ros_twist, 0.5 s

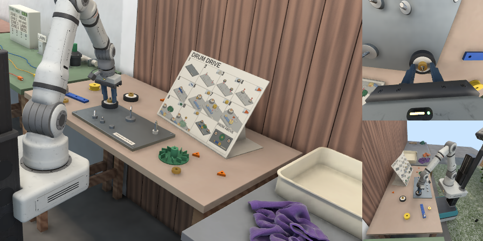R 532 162 47, 20 2 -98, -9 100 0, 38. Camera -731 -1004 706, 78 49 -39, 56 -82 11

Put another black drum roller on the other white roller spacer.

twist: {linear: {x: 0.100, y: 0.020, z: 0.040}, angular: {x: -0.02, y: 0.10, z: 0.00}}
gripper: {position: 0.038}
